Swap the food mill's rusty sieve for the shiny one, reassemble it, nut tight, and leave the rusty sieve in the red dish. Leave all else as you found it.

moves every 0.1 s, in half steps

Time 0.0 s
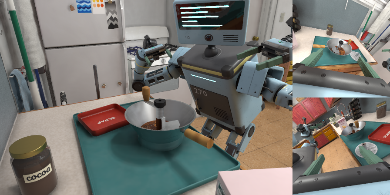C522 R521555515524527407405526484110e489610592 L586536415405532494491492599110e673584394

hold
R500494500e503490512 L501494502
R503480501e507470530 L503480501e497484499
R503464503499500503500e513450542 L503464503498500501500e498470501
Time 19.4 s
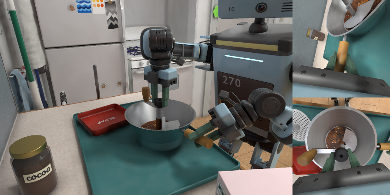C522 R512574413500600500568500427039e515536488 L534584370418557506557579525027e643594352

R500498500500388500500
R500498500501396502500
R500498500501436502500
hold
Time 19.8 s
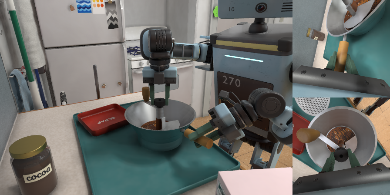C522 R512574413500600500599500489039e515536488 L534584370418557506557579525027e643594352

hold
hold
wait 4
R500496500500510500510
R500496500500528500500
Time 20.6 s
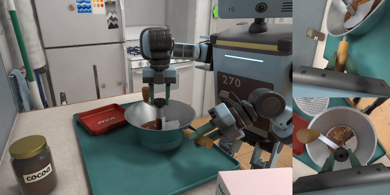C522 R512574413501600500599499483048e515536488 L534584370418557506557579525027e643594352

R500498500500562500500e501490502
R500502500500594500500
R500500500500608500500
R501500502500610500500
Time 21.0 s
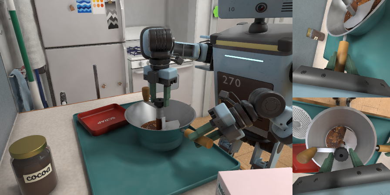C522 R512574413500600500565500424049e515535488 L534584370418557506557579525027e643594352

R500500500500610500500
R500500500497610499500
R500500500497610499500
R501500502499610498500
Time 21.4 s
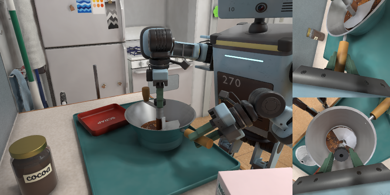C522 R512574413500600500487500401049e515534488 L534584370418557506557579525027e643594352

R502498499499610498500
R500498500500610500500
R500500500500610500500
R500500500499610498500
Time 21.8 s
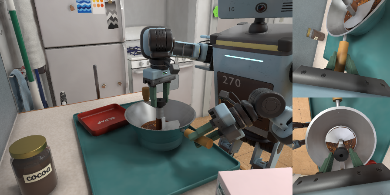C522 R512574413500600500418500443049e515533488 L534584370418557506557579525027e643594352

R500500500497610499500
R500500500500610500500
R500500500500612500500
R502500499499610498500
